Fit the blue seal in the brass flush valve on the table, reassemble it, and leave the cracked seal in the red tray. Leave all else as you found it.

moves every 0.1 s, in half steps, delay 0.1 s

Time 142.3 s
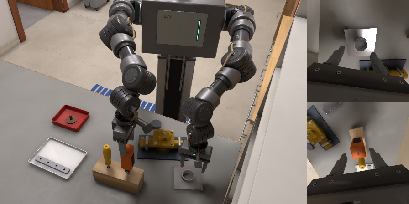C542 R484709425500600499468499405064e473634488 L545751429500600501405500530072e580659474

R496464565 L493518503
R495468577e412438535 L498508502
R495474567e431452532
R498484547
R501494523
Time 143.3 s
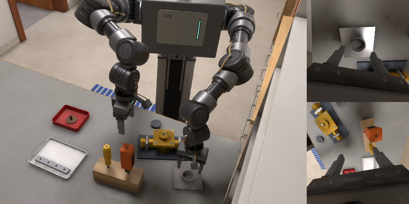C542 R483702441500600500468500405080e454620495 L544753429500600501405500530072e580661475

L500516498
L501534496
L500548498
L500550500
L500540500
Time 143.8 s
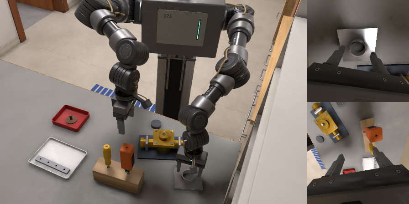C542 R483702441500600500468500405080e454620495 L544763429500600501405500530072e577667476

L500524500498500500468
L500512500
hold
L500502500
hold
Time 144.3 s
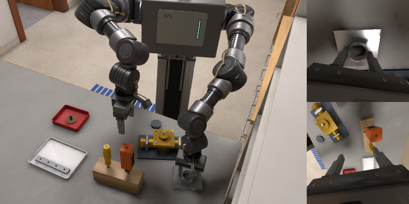C542 R483702441500600500468500405080e454620495 L544765429500600500405500530052e576670476

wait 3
L500484500
L500462500
L500428500
L500404502
L499390506
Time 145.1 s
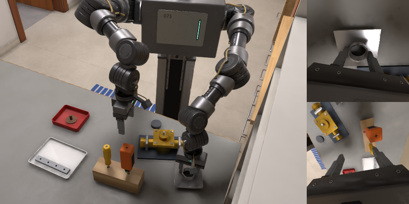C542 R483702441500600500468500405080e454620495 L544756429500600500405500530052e580660475

L492394517
L477412540
L460436567
L448464587
L442484593e494472507
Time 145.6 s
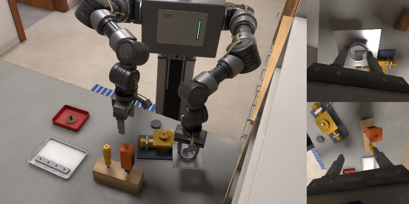C542 R483702441500600500468500405080e454620495 L538734439500600499405501530052e584645475

L439496599e484478509
L439500599500498500500e475488509
L442502593
L449504581
L468512552
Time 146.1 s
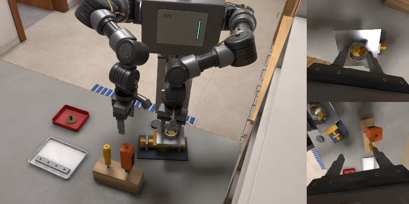C542 R483702441500600500468500405080e454620495 L523733463500600499404501529052e578643477

L484520527
L496516509
hold
hold
hold
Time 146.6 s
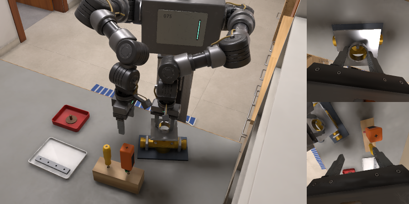C542 R483702441500600500468500405080e454620495 L520736468500600500404500529052e576645477

hold
L500510500500502502500
L500524498
L502536498500502500500
L500538500
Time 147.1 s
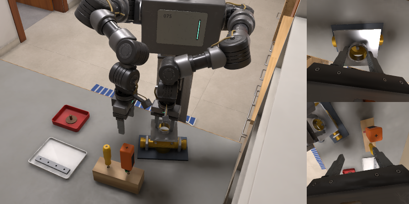C542 R483702441500600500468500405080e454620496 L520739468500600500405500530052e576648477

L500536500
L500530502
L500522500
L500516500
L500508500
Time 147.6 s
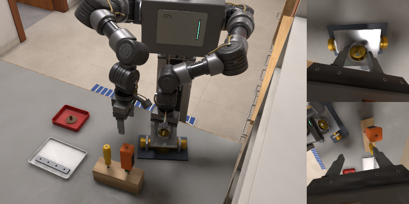C542 R483702441500600500468500405080e454620496 L520747468500600499405500531052e575653476

hold
hold
L500512500
L500522500
L500532500
L500542500
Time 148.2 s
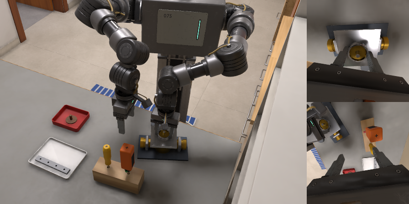C542 R483701442500600500468500405080e454620495 L520747468500600498405500530052e575653476

L500542500
L500538500
hold
hold
L500526502
L500516502
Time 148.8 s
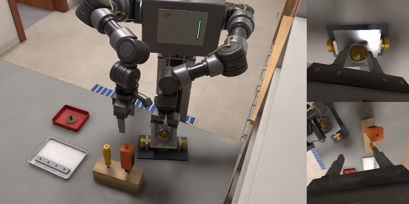C542 R483701441500600500468500405080e454620495 L520748468500600498405500530052e575654476

L500504502
L500496502
L500494502
hold
hold
hold
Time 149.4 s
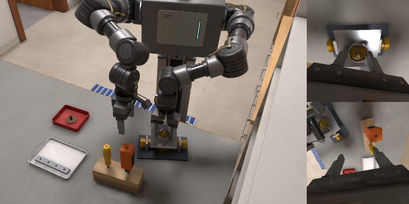C542 R483701441500600500468500405080e454620496 L520748468500600499404500530052e575654476

hold
L498494502502502500520
hold
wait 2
L502500500
hold
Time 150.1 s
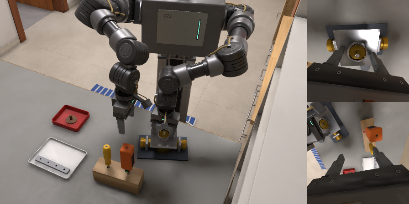C542 R483701441500600500468500405080e454620496 L519747468500600499405500530072e575653476

L502492500
L502478500
L500458502
L499442506
L496448516
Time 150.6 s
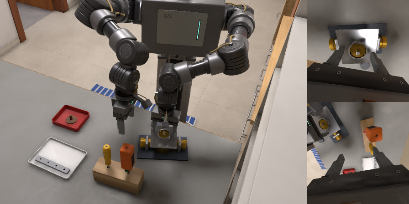C542 R483702441500600500468500405080e454620496 L520742468499600499405500530072e576648477

L494478534e495478505
L491514557500500498496
L487542577
R500500500 L482556588
L482558590
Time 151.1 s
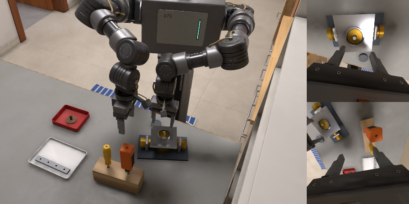C542 R483702441500600500468500405080e454620495 L517743483500600499405500530068e572650478

L484556589
L484556587502500502500
L489550565
L494540538
L499526514
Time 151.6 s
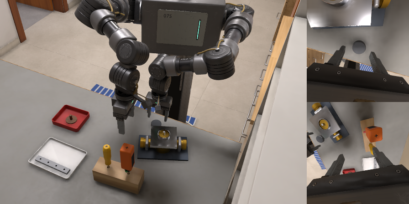C542 R483701441500600500468500405080e454620495 L513757501499600500405499530068e564662480

L499512504
L500504500
hold
hold
L498514500
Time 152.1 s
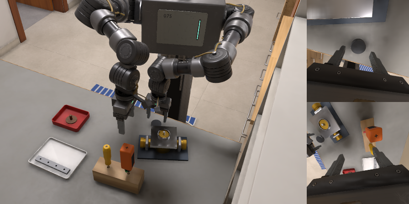C542 R483701441500600500468500405080e454620495 L513758502499600500405499530068e564663480

L498528500
L498540500
L498542500
L500534500
L500522500498500500468
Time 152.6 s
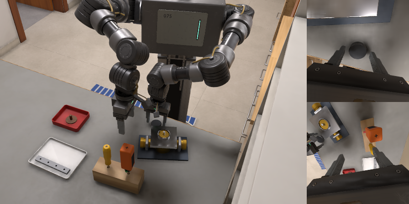C542 R483702441500600500468500405080e454620495 L513768501499600500405499530068e563670481

L500512500
L500504500500500500500
hold
L500500500
hold
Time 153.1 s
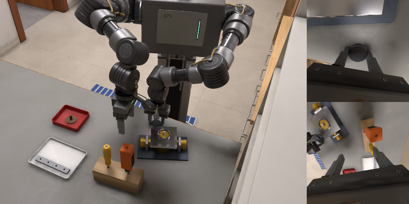C542 R483702441500600500468500405080e454620495 L513769501500600500405500530048e563671481

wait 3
L500484502
L500462502
L500428500e501442494
L502402500e508420494
L501390496e509410498
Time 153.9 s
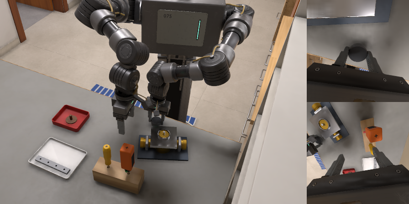C542 R483702441500600500468500405080e454620495 L513755502499600500405499530048e564661480

L503394486e514400501
L510414457e527408500
L515436423
L523466399
L523488388
